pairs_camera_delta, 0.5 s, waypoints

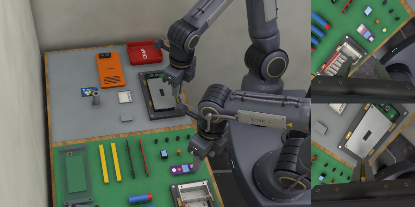R 67 -37 1354, -4 67 74, 59 -58 56, 7. L 128 148 1150, -4 67 74, 64 -55 53, 54. Base. Camera 1069, 4 -67 -74

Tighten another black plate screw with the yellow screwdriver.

R: position x=+3 y=+2 z=+4 rotation rx=-2.9 ry=+47.0 rz=+52.3 grip=-3 | L: position x=+0 y=+0 z=+0 | base forward=+0 left=+0 turn_left=+0.0
